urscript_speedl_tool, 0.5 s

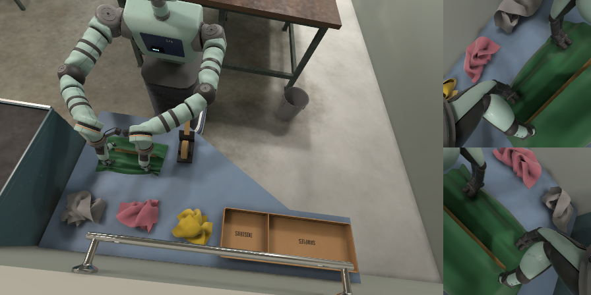R -381 849 357, 5 90 43, -10 43 -90, 57, tips 13 5 104, 17 74 105, 3 74 105. L -227 849 339, 5 90 43, 10 -43 90, 56, tips 13 -5 105, 18 -73 105, 4 -73 105. Base. Camera 875, 10 90 43, 99 -11 0

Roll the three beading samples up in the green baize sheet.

speedl(in_tool([0.001, 0.014, -0.006, 0.17, 0.00, 0.01]), a=5) # right
rq_move(132) # right
set_thumb([0.000, 0.013, 0.000]) # right
set_index([0.001, -0.022, 0.000]) # right
set_middle([0.000, -0.015, 0.000]) # right
speedl(in_tool([0.000, -0.017, -0.007, -0.16, -0.01, -0.01]), a=5) # left
rq_move(127) # left
set_thumb([0.000, -0.013, 0.000]) # left
set_index([0.000, 0.014, 0.000]) # left
set_middle([0.000, 0.014, 0.000]) # left
set_base([0.000, 0.000, 0.000])
